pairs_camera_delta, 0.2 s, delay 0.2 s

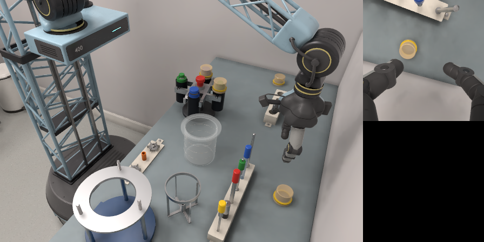R 290 62 780, -1 74 67, 20 -65 73, 62, tips 0 -43 176, 30 125 156, 0 42 178, -30 124 157. Base. Camera 746, 0 -76 -65

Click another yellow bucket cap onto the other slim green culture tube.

position x=+19 y=+91 z=+23 rotation rx=-1.0 ry=-2.8 rz=-3.1 grip=-1 thumb thumb_x=+0 thumb_y=+0 thumb_z=+0 index index_x=+0 index_y=-1 index_z=+1 middle middle_x=+0 middle_y=+0 middle_z=+0 ring ring_x=+0 ring_y=+0 ring_z=+0 | base forward=+0 left=+0 turn_left=+0.0
